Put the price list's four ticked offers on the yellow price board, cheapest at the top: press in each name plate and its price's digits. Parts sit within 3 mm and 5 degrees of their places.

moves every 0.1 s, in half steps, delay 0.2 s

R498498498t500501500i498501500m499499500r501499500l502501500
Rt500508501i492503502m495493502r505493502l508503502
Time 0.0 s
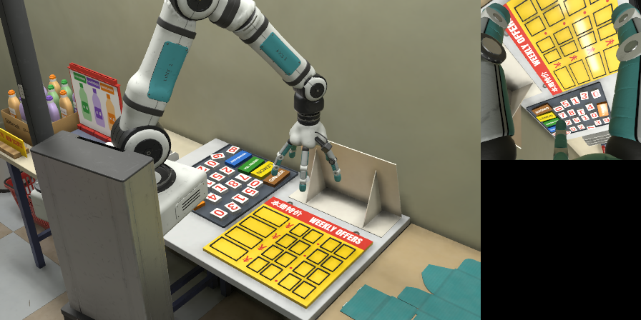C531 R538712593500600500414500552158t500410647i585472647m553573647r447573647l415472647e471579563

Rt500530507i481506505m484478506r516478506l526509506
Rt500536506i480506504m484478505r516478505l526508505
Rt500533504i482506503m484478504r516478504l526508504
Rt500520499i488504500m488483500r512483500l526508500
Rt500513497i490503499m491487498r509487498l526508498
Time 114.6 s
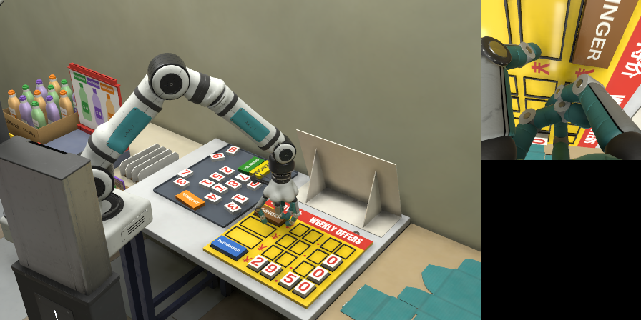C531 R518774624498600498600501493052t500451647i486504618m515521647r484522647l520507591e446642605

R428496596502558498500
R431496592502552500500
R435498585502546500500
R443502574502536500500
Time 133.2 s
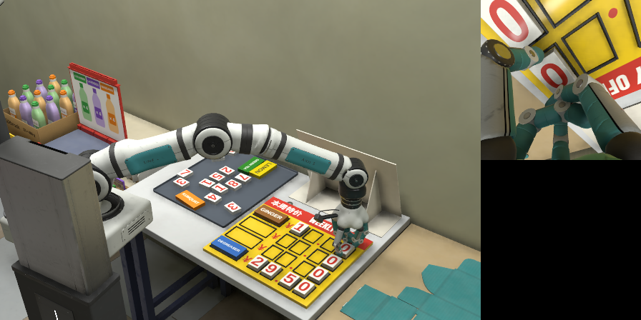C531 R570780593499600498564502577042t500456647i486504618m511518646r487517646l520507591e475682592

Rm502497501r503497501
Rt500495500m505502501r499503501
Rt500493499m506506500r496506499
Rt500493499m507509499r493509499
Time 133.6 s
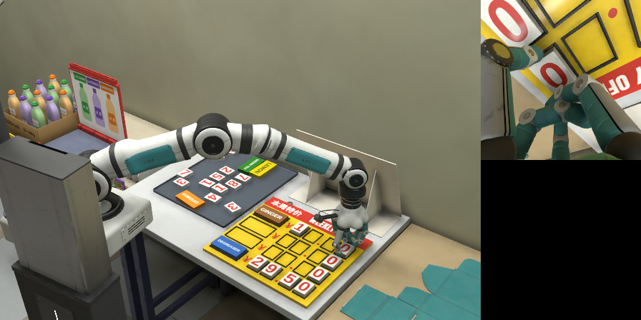C531 R570780593499600498564502577043t500453647i486504618m512517647r488517647l520507591e475682592

Rt500498500m505510498r493508498
Rt500500501m501505499r497502500
Rt500503501m497499500r501498500
Rt500505501m496495501r503496501
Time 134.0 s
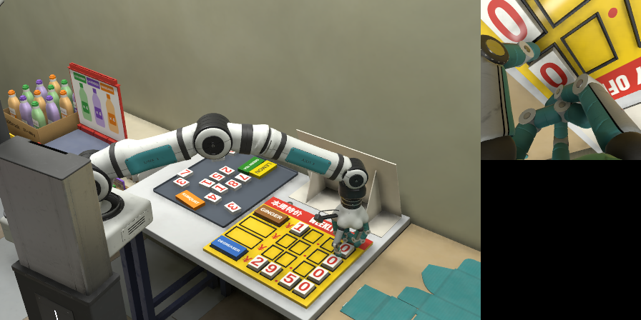C531 R570780593499600498564502577058t500450646i486504618m518525645r482524646l520507591e475683592

Rt500505501
Rt500500501
Rt500497500m500499500
Rt500496499
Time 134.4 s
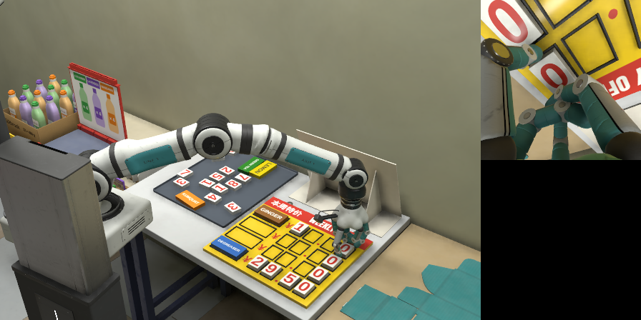C531 R570780593499600498564502577049t500454647i486504618m514522646r484521647l520507591e475682592

Rt500498499
Rm501500500r500501500
R498494498
R498474498
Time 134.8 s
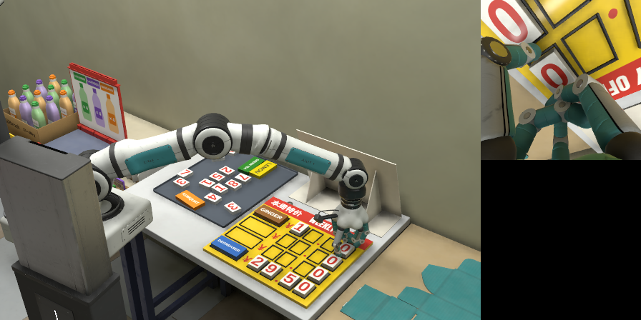C531 R570780593499600498564502577051t500451647i486504618m515522646r484521646l520507591e475682592

R495456494498500502500
R477466476496500504500
R461490458497500506500
R468512465
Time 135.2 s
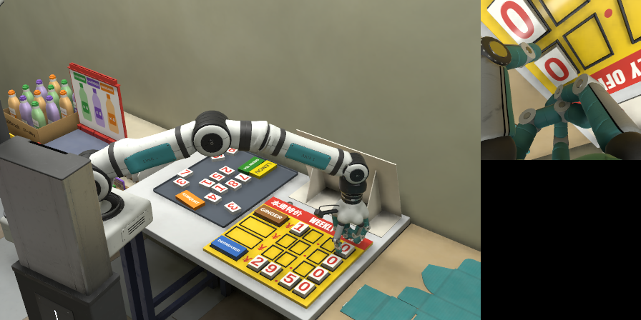C531 R569775591498600497564504577052t500451646i486504618m515522646r484522647l520507591e474679591

R486524485
R496536498
R496540500
R494542499498500502500m499503503r499503503
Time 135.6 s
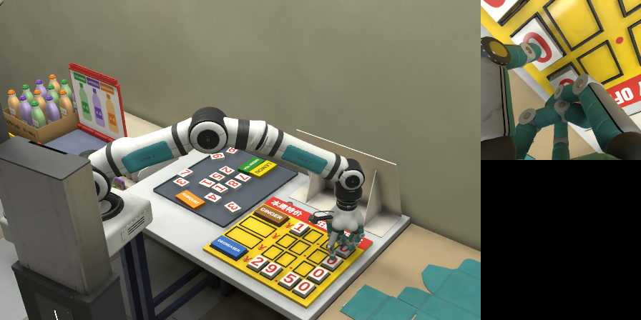C531 R565778587497600496564505577050t500451646i486504618m516519645r485519645l520507591e473677589

R492532497m498506505r498507505
R492502497t500501500m496507504r500508505
R492474497m495510504r501511505
R496472498m497512504r501512505
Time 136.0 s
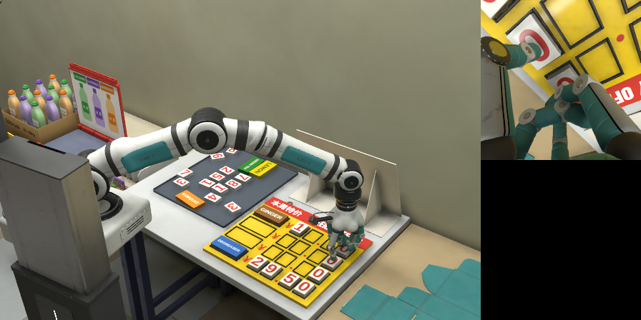C531 R565777587497600496564505577051t500451646i486504618m514522647r485521647l520507591e473677589

Rt500499500m501503501r500504501
Rt500499500m504497499r499496498
Rm504493498r499493497
R496496502500502500500r499494498
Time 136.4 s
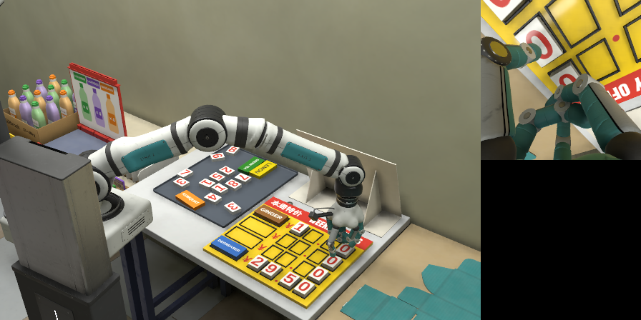C531 R565774587496600496564506577057t500451646i486504618m513527649r485528649l520507591e472675589

R483494526500506500500
R467494552500512498500m500499499r500498499
R454494577500520498500
R444496594500526498500
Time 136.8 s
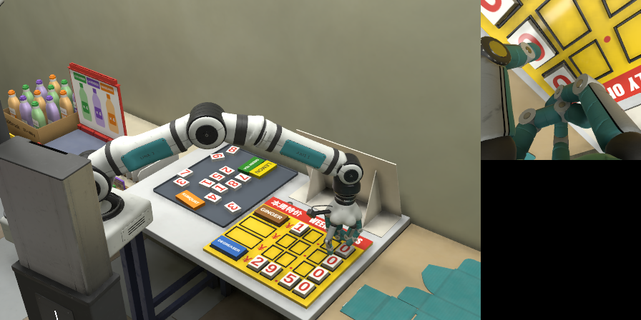C531 R562774592496600496567506574053t500451646i486504618m516522647r484522647l520507591e470671592

R439496605500532498500
R435496609500538498500
R433496612500542498500
R434498614502544498500
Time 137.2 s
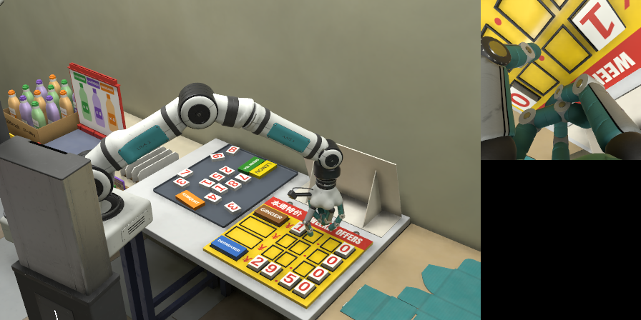C531 R548774617497600496585505553052t500451646i486504618m515522646r485521646l520507591e464661602

R436498613502544498500
R435496611502546498500
R433496612502548498500
R433496612502548498500
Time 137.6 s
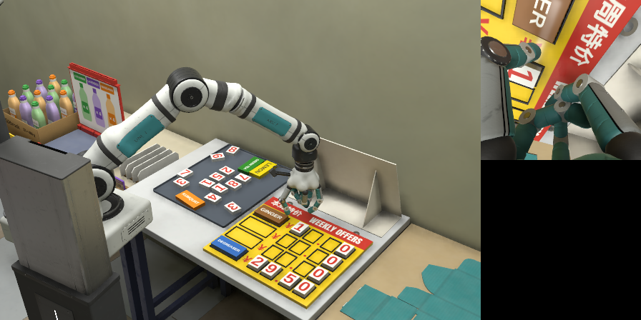C531 R535773642498600497598503522052t500451646i486504618m515522646r485521646l520507591e457656612

R435498611502548498500
R435498611502548498500
R433498610502546500500
R435498611502546500500
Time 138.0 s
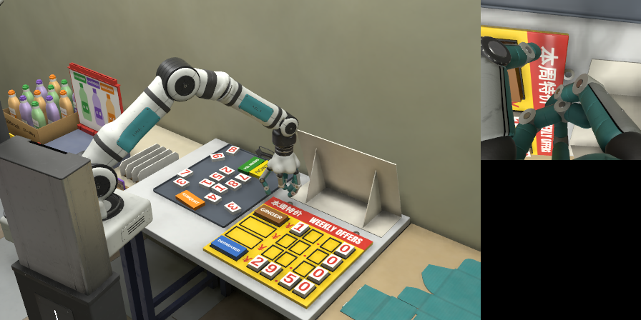C531 R523773663499600498600501491052t500451646i486504618m515522646r485521646l520507591e450653623

R435498611502544498500
R435498611502542498500
R437496607502538500500
R440498601502534500500
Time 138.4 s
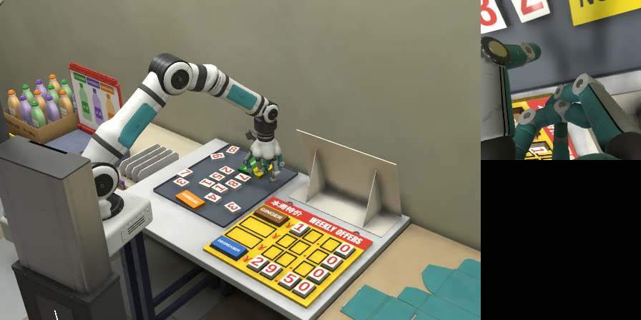C531 R509773688500600499592500460052t500451646i486504618m515522646r485521646l520507591e444655634

R449500588502528500500
R458502575502522500500
R469514552502514500500
R479522532502508500500
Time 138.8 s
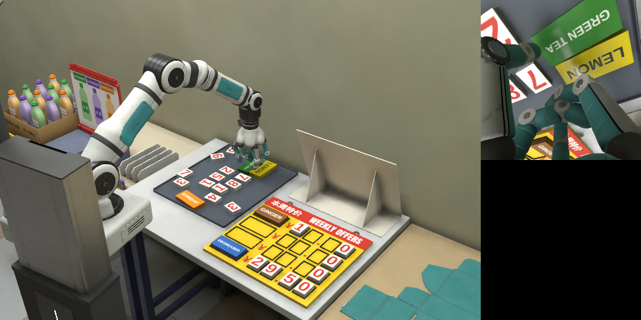C531 R498774708500600499581500441052t500451646i486504618m515522646r485521646l520507591e439659643

R491514513
R498504502
hold
hold
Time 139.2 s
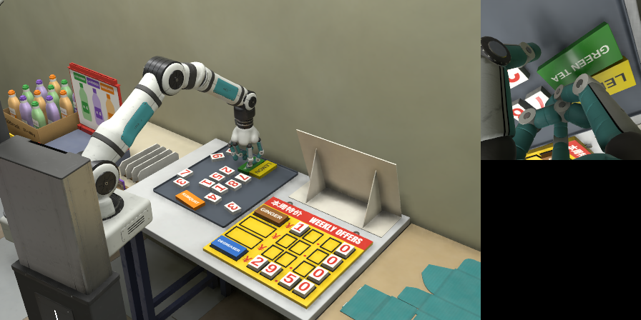C531 R496777712500600500579500438052t500451646i486504618m515522646r485521646l520507591e439661646

hold
hold
hold
R502498496
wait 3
Rt500517500m508510500r493510500
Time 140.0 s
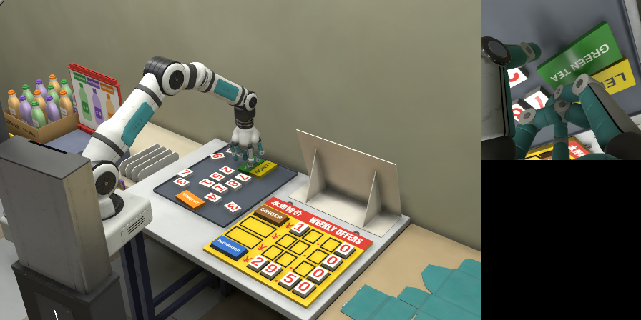C531 R496777712500600500579500438052t500451646i486504618m515522646r485521646l520507591e439661646

hold
Rt500514500
Rm503504500
hold
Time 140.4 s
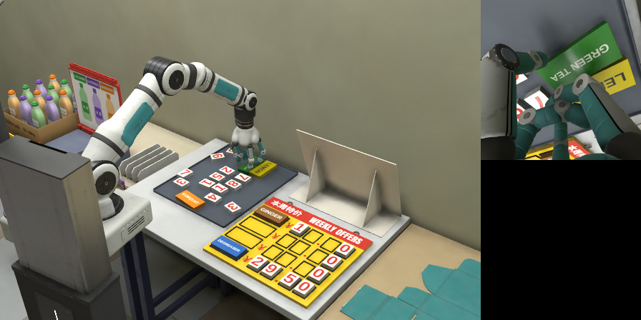C531 R496777712500600500579500438056t500466647i486504618m522530646r479529646l520507591e439661646

hold
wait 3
R527496491501502490500
R556496482500502482500
R570496477500500478500
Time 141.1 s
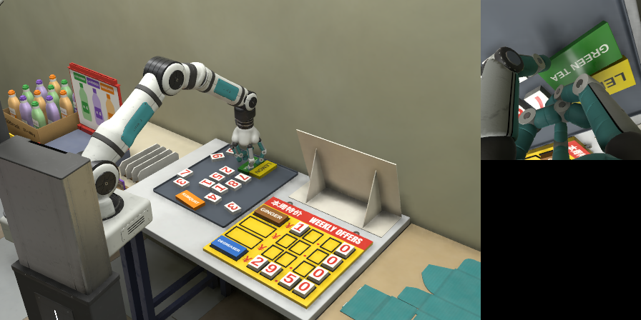C531 R498777712503600500578498438057t500467647i486504618m523531646r478531647l520507591e439661645

R566498479502500478500
R539506488
R512512495
R492510505500500498500
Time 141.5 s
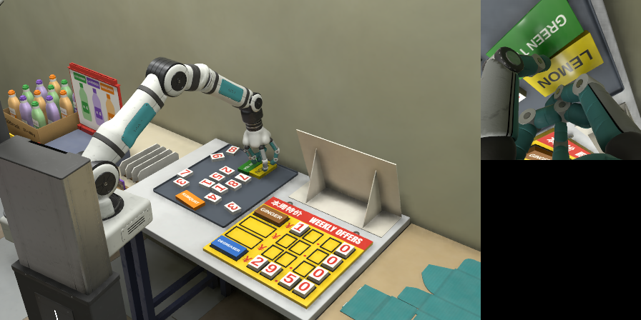C531 R511777708516599501577488438057t500467647i486504618m523531646r478531647l520507591e442662644

R483502510
R479498512
R481498512
R491490507t500500499
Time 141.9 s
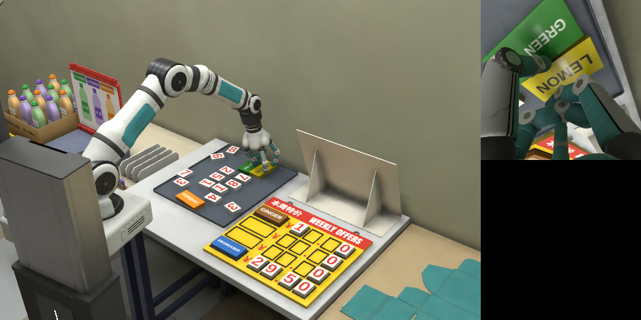C531 R509779710517599500577487438057t500468646i486504618m523531646r478531647l520507591e441662645

R494484501500500502500t500501499
R472486505499500510500t500501500
R445496512500500518500t500499501
R432500519500500520500
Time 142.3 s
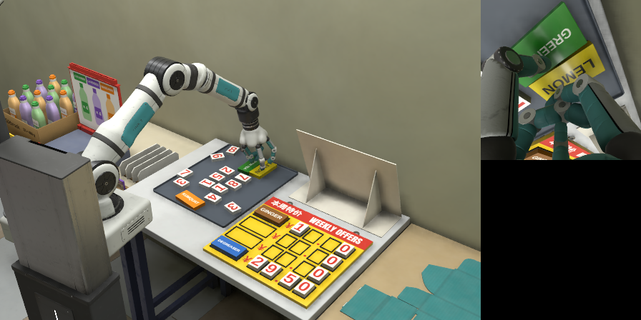C531 R505777711514599500577489438056t500469646i486504618m523531646r478531647l520507591e439661645

R435500517500498520500
R459498510499500514500
R486498501
R498498498500500502500
